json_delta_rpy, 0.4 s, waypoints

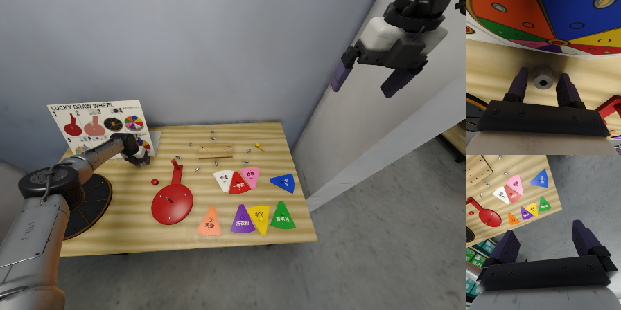R 582 -201 546, 0 0 -100, 0 -100 0, 94. L 568 573 24, 0 0 -100, 26 -97 0, 52. Base. Head 11 56. Camera 230 13 737, 55 10 -83, 18 -98 0

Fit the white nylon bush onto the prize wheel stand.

{"left": {"position": {"x": 0.7, "y": -0.2, "z": -0.6}, "rotation": {"roll": 0.1, "pitch": -0.2, "yaw": 0.0}, "grip": 0.03}, "base": {"forward": -0.1, "left": -0.2, "turn_left": 0.0}}
